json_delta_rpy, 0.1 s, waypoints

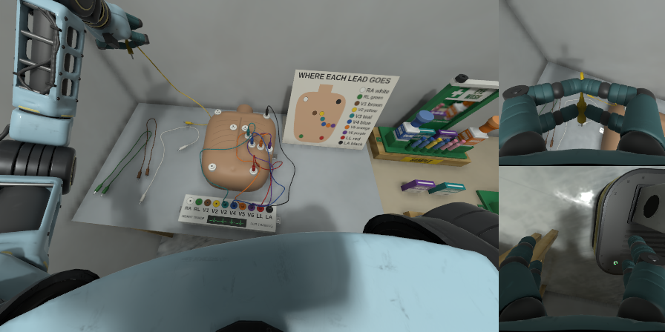R -52 -290 510, -5 0 -100, -5 100 0, 112, tips 19 -66 131, 19 66 131, -19 66 131, -19 -66 131. L 693 233 1182, 71 5 -70, 7 -100 0, 0, tips 19 4 108, 19 -6 107, -19 -11 108, -19 10 107. Base. Head -9 62. Camera 115 -10 1440, 46 -8 -88, -16 -99 0

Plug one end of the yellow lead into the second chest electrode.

{"right": {"position": {"x": 0.1, "y": 0.0, "z": -0.1}, "rotation": {"roll": 0.5, "pitch": 0.3, "yaw": 0.0}, "thumb": {"thumb_x": 0.0, "thumb_y": 0.1, "thumb_z": 0.1}, "index": {"index_x": 0.0, "index_y": -0.2, "index_z": 0.1}, "middle": {"middle_x": 0.0, "middle_y": -0.2, "middle_z": 0.1}, "ring": {"ring_x": 0.0, "ring_y": 0.2, "ring_z": 0.1}}, "left": {"position": {"x": -4.4, "y": 0.7, "z": 0.7}, "rotation": {"roll": 0.0, "pitch": 0.4, "yaw": 0.0}, "grip": 0.01, "thumb": {"thumb_x": 0.0, "thumb_y": -8.2, "thumb_z": -6.5}, "index": {"index_x": 0.0, "index_y": 13.4, "index_z": -11.5}, "middle": {"middle_x": 0.0, "middle_y": 13.8, "middle_z": -10.6}, "ring": {"ring_x": 0.0, "ring_y": -13.4, "ring_z": -10.3}}, "base": {"forward": 0.0, "left": -0.6, "turn_left": 0.0}, "head": {"pan": 0.1, "tilt": 0.0}}
